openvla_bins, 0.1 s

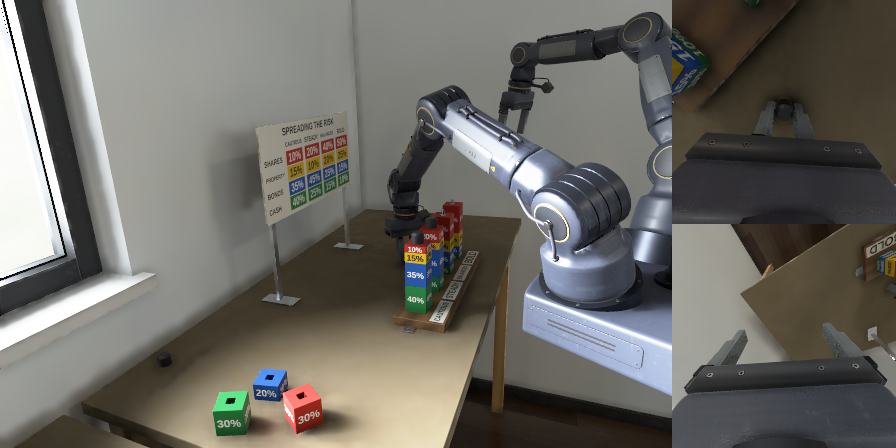R 537 -283 1414, -5 91 41, -76 24 -61, 110. L 200 95 1304, 6 96 28, -94 15 -30, 25. Base. Camera 493, -6 -96 -29

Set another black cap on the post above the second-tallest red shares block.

128 128 128 128 128 128 255 128 115 122 128 128 128 32 128 128 128
